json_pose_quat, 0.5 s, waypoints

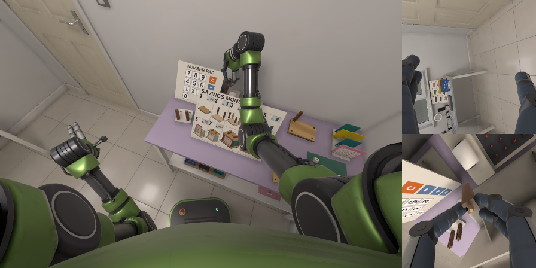R 707 -187 258, 0 0 -100, -85 -53 0, 12, tips 0 -11 146, 12 16 148, -12 21 146. L 446 488 201, 73 53 -44, -36 -26 -90, 126, tips 0 75 145, 12 -74 147, -12 -74 147. Base. Head -4 61. Camera 99 -4 806, 49 -3 -87, -7 -100 0
{"right": {"position": [0.707, -0.187, 0.258], "rotation": [0.002, -0.874, 0.485, -0.001], "gripper": 0.012, "thumb": [0.000, -0.011, 0.146], "index": [0.012, 0.016, 0.148], "middle": [-0.012, 0.021, 0.146]}, "left": {"position": [0.446, 0.488, 0.201], "rotation": [0.470, -0.756, 0.388, -0.239], "gripper": 0.126, "thumb": [0.000, 0.075, 0.145], "index": [0.012, -0.074, 0.147], "middle": [-0.012, -0.074, 0.147]}, "base": [0.000, 0.000, 0.000], "head": [-0.070, 1.060]}

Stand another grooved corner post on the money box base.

{"right": {"position": [0.624, -0.394, 0.260], "rotation": [-0.013, -0.854, 0.520, 0.001], "gripper": 0.000, "thumb": [0.000, -0.006, 0.144], "index": [0.012, 0.009, 0.146]}}
